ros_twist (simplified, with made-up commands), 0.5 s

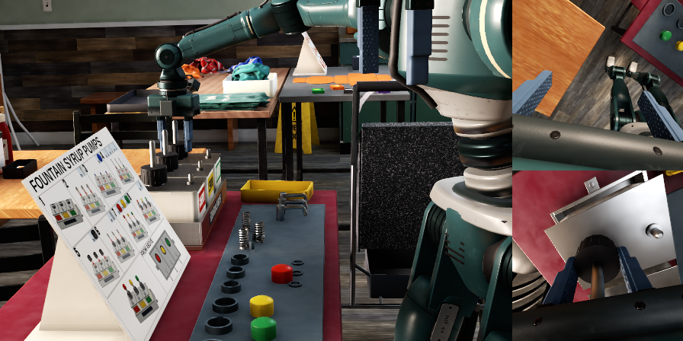R 397 -664 142, 0 1 -100, -86 52 0, 49. L 321 340 409, 0 0 -100, 0 -100 0, 110. Base. Camera 679 1116 499, -25 -94 -23, -96 26 -3

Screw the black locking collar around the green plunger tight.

right_twist: {linear: {x: 0.000, y: -0.001, z: 0.000}, angular: {x: 0.00, y: 0.01, z: 2.01}}
right_gripper: {position: 0.060}
left_twist: {linear: {x: 0.000, y: 0.000, z: 0.000}, angular: {x: 0.00, y: 0.00, z: 0.00}}
left_gripper: {position: 0.110}
cmd_vel: {linear: {x: 0.000, y: 0.000}, angular: {z: 0.000}}
